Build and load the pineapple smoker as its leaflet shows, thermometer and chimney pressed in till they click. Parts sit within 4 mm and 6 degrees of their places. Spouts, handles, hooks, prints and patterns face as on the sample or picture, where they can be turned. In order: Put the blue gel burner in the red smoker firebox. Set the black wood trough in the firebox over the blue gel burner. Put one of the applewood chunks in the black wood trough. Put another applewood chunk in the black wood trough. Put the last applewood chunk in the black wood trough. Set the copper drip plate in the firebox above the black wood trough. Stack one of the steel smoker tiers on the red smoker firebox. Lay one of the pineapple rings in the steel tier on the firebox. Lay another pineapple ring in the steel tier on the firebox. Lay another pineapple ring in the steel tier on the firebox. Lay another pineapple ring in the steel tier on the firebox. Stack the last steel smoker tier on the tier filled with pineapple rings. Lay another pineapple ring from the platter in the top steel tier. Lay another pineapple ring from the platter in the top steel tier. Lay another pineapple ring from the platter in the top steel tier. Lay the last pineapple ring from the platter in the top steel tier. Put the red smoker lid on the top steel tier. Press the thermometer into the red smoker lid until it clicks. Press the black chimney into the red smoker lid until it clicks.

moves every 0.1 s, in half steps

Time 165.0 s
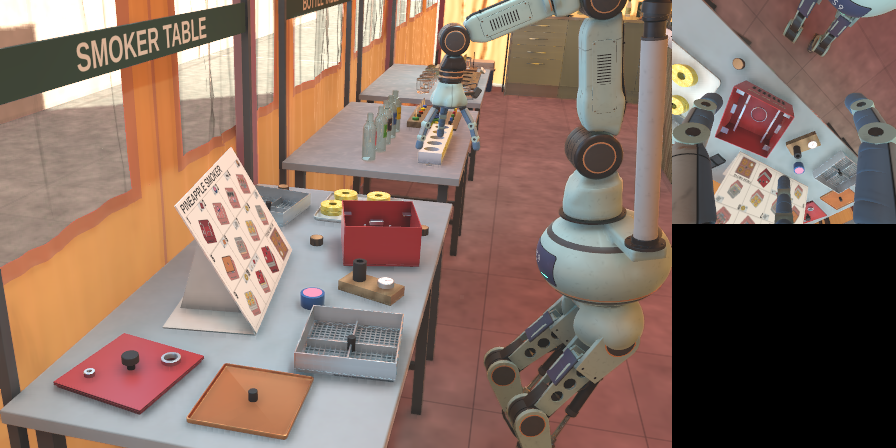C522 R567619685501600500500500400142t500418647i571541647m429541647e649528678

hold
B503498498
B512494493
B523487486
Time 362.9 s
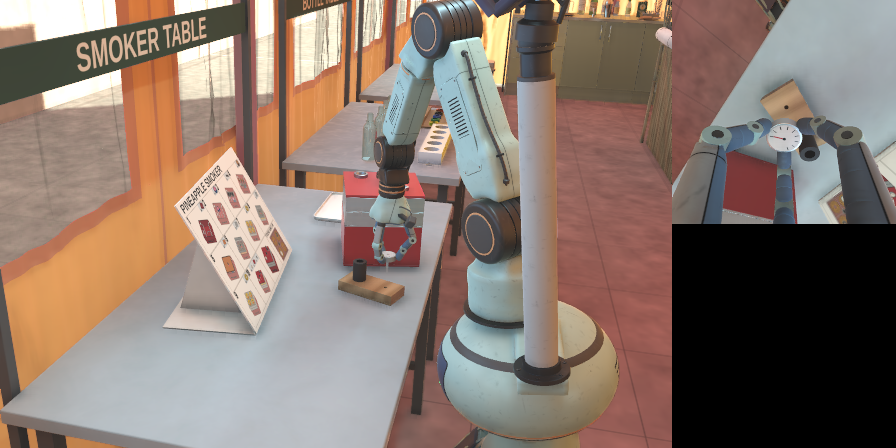C522 R528670629500600500401500512034t500476646i521512646m477513646e545537580

R518414560498540499500
R519424562498548499500
R516432559500552500500
R515436556500552500500
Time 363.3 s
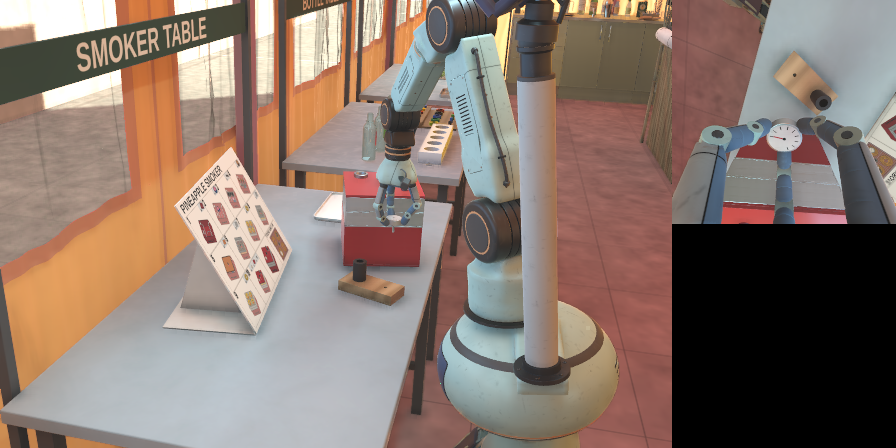C522 R532653641500600500410500544034t500476646i521512646m477513646e550535577

R514438554500550500500
R516442554498552499500
R518446560498552499500
R519454567500552500500
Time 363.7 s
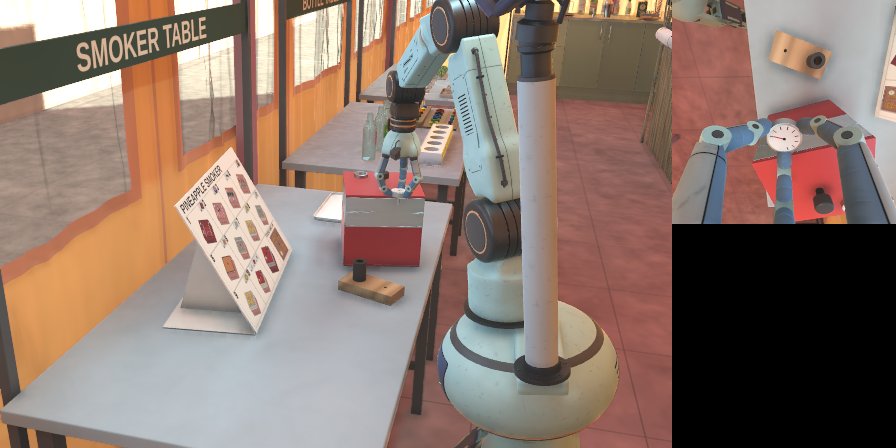C522 R536640654500600498434501575034t500476646i521512646m477513646e551536580

R521464575500552500500
R521474579500548500500
R522482582501544498500
R519496571501534498500
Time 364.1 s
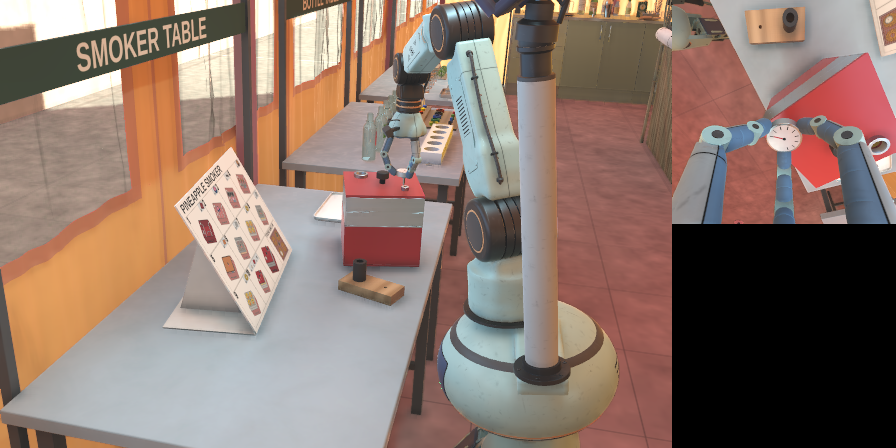C522 R540634670500600498465502594034t500476646i521512646m477513646e552541591

R516512554500522500500
R509520531502510501500i474486485m526484485
R505514513
R501506503
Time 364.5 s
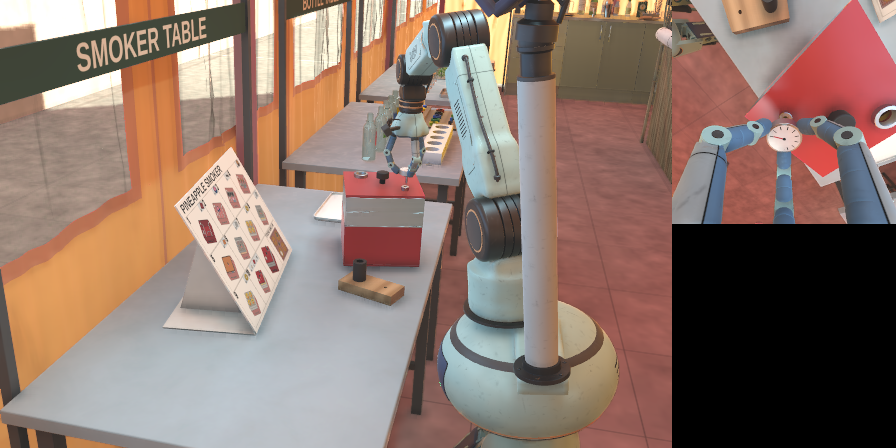C522 R542637679500600498475502597034t500476646i521513646m477513646e553545598

hold
hold
hold
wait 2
R496514498t500521490i472484483m529483483
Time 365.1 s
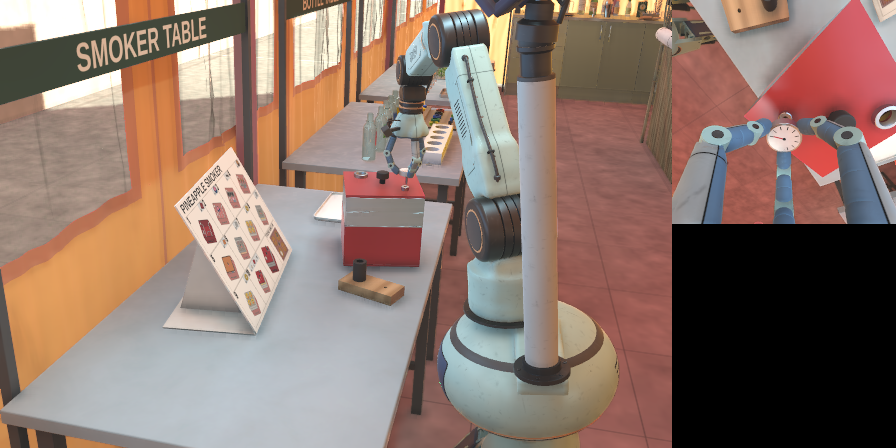C522 R542637679500600499475501597034t500476646i521513646m477513646e553545598

R495526497501498498500t500522489i472484482m530483482
R496526498
R498522499
R501522498
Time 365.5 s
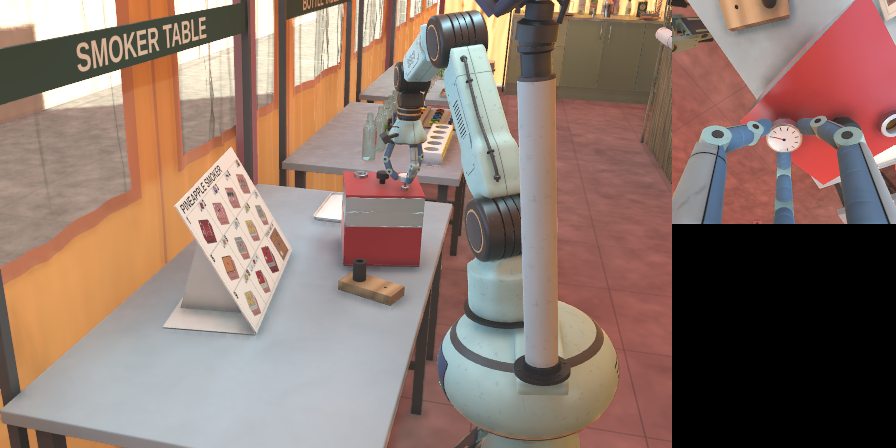C522 R542641678501600499474501597034t500476646i521513646m477513646e552545599

R500520500
R500516500
R500522500
R500524500
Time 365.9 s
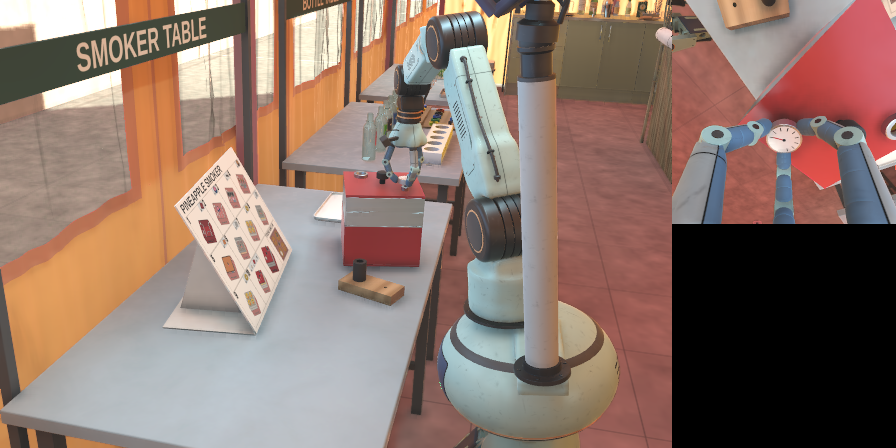C522 R542643678501600500474500597033t500476645i520513645m477513646e552546600

R500526500
hold
hold
hold
R500510500t500517493i478487489m523487488
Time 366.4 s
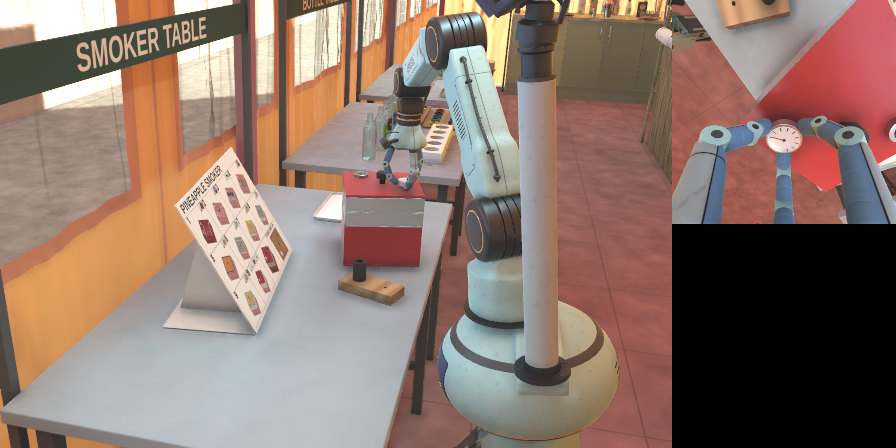C522 R542644678501600500474501597033t500476645i521513645m477513646e552546600

R500504500t500506498i492495497m508495497
R500502500t500499500i501500500m499500500
R500500500t500497500i502501500m498501500
R500494500t500495500i504502500m496502500
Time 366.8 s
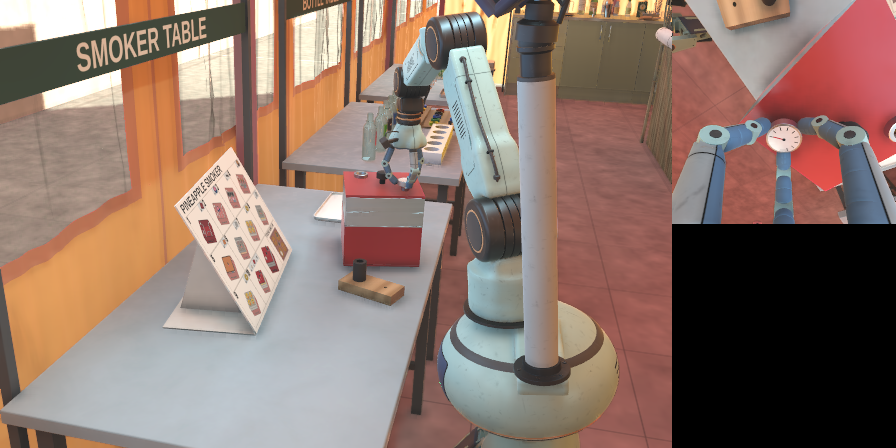C522 R542644678501600499474501597038t500474646i523514645m475514646e552546600

R500484500t500485500i513507500m488507500
R499462497i513507501
R494446490t500491501i509505501m493505501
R475456461
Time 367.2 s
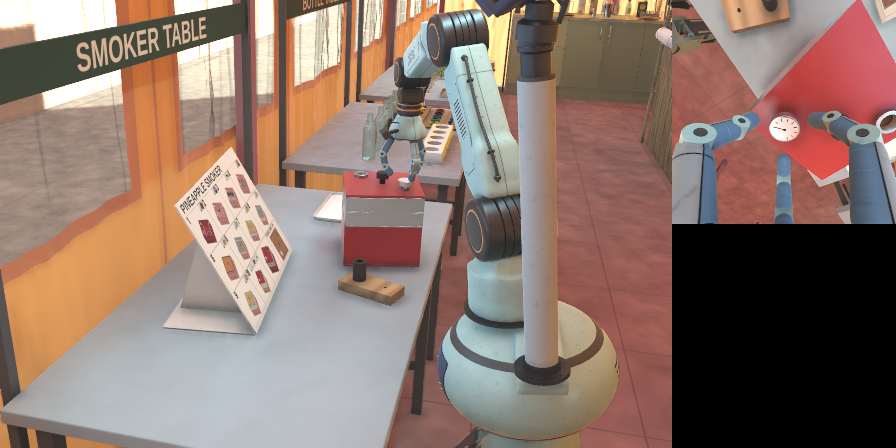C522 R541637677501600499474501597065t500460646i534520646m465520646e552544597

R453476432m500501500
R441496416
R438512412
R442530414
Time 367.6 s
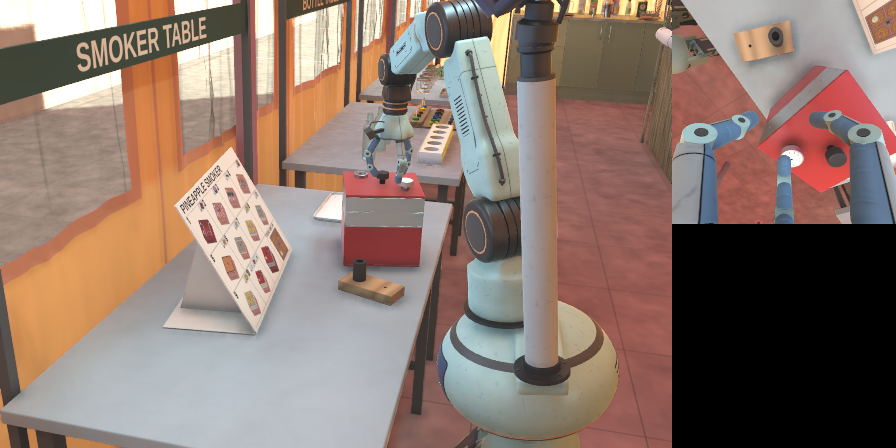C522 R530635661501600499474501597066t500459647i535521647m465521647e549538584

R446548420499500502500
R453568432
R462582446
R467590453
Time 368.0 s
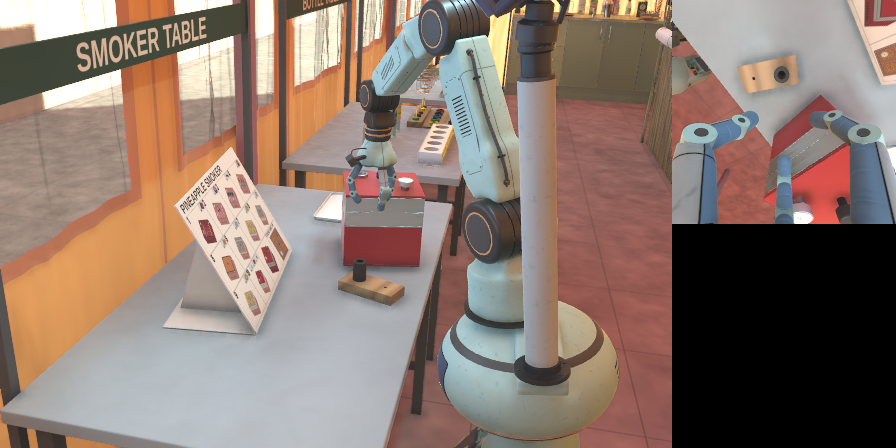C522 R520648646501600499474501597066t500459647i535521647m465521646e546537579

R470594456499500502500
R476588466
R485578477
R490566484
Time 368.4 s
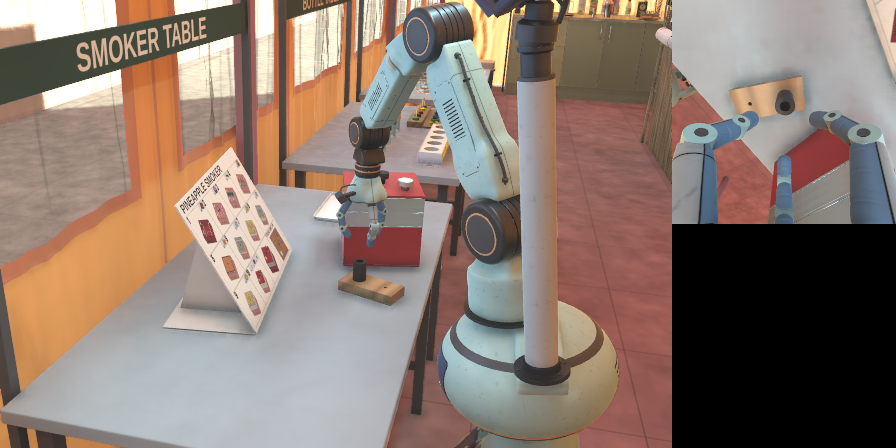C522 R514667638501600499474501597066t500459647i535521647m465521646e540541585

R494550490
R497526496
hold
R501500498
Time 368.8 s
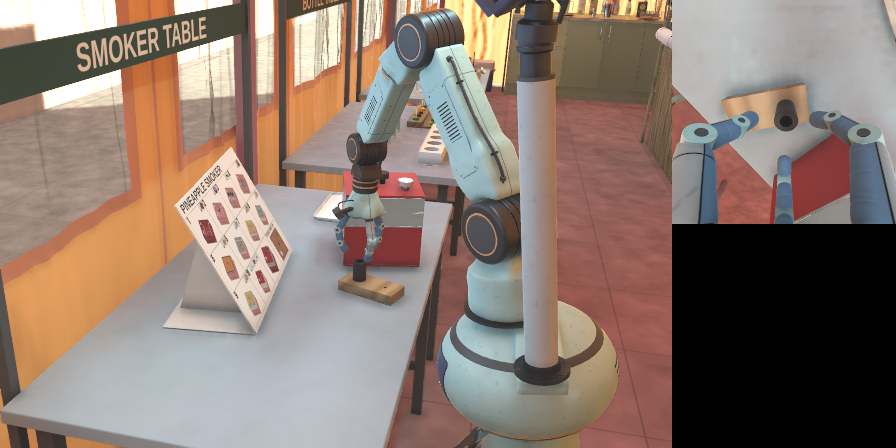C522 R514674637500600499474501597066t500459647i535521647m465521646e537544588

hold
hold
hold
R495520497t500505500i496497500m504497500
R489538495502500501500
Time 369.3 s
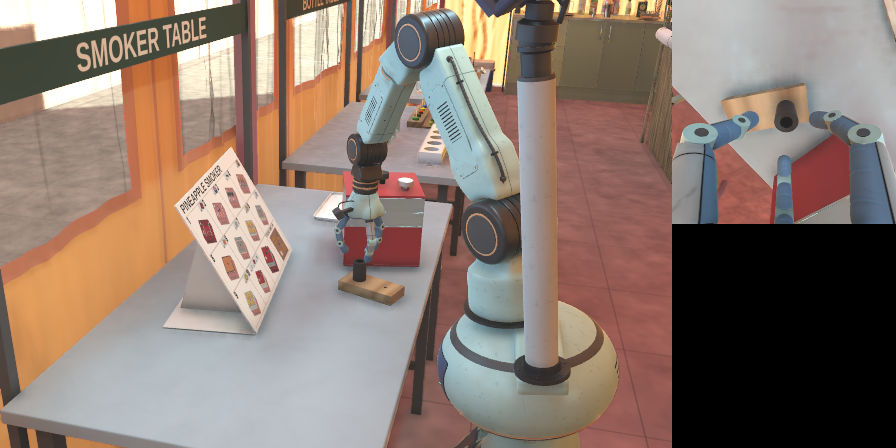C522 R513676637500600499474501597064t500460647i535520647m465520647e536545588

R490542497t500506500i496497500m504497500
R497534501t500506500i496498500m504498500
R502520501t500506500i496498500m504498500
R500510500t500506500i496498500m504498500
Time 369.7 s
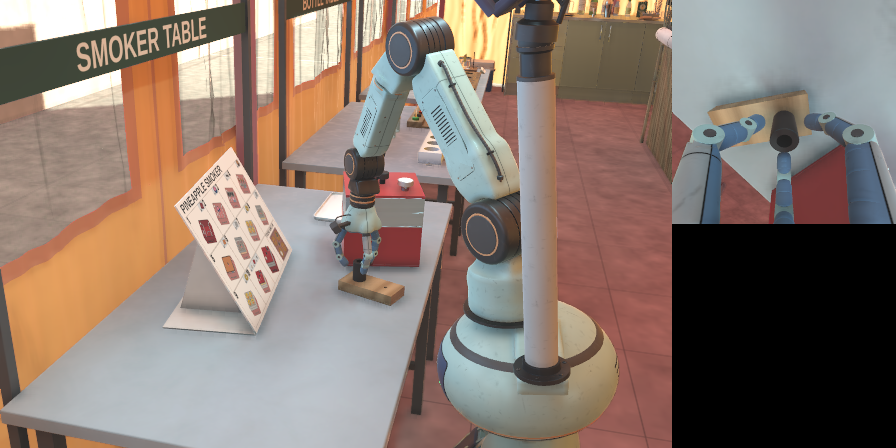C522 R512683636500600500474500597051t500468647i529517647m470517647e533548592

Rt500506500i496498500m504498500
R500500500t500506500i496498500m504498500
Rt500506500i496498500m504498500
Rt500506500i496498500m504497500
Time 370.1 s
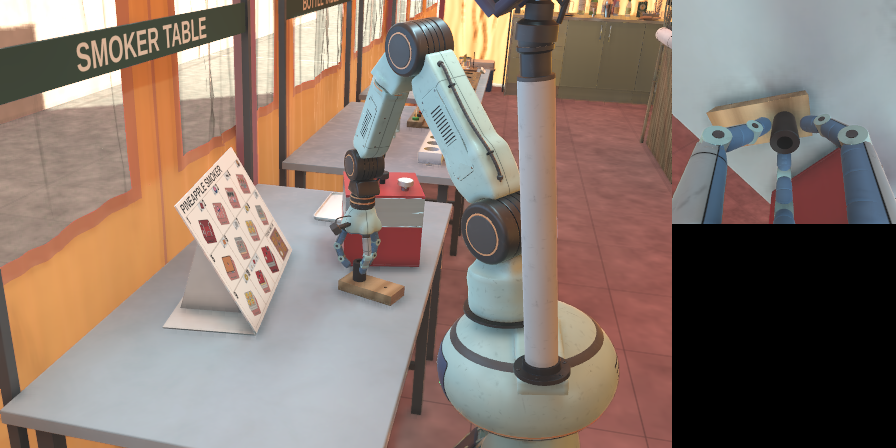C522 R512683636500600500474500597039t500476647i525514647m475515646e533548592

Rt500506500i496498500m504497500
Rt500506500i496498500m504497500
Rt500506500i496497500m504498500
Rt500500499i496497500m500500499
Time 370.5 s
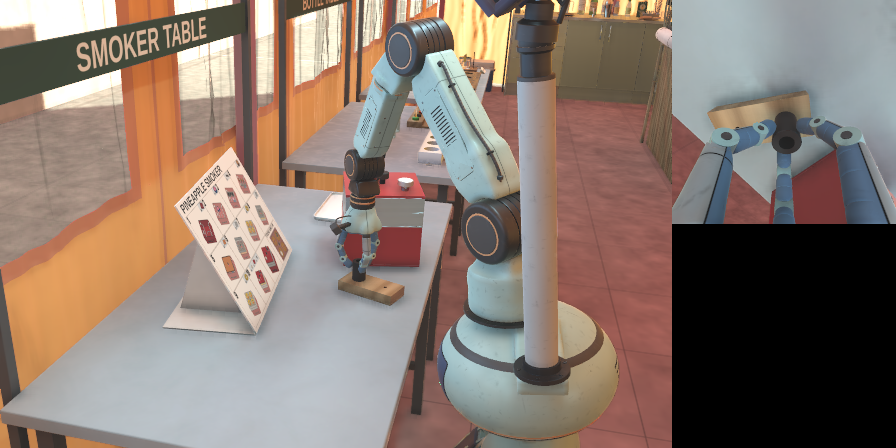C522 R512683636500600500474500597030t500481648i521512647m478513647e533548592

Rt500505498i495497498m506496498
Rt500513493i486492492m516490492
Rt500518492i482489490m521488490
hold
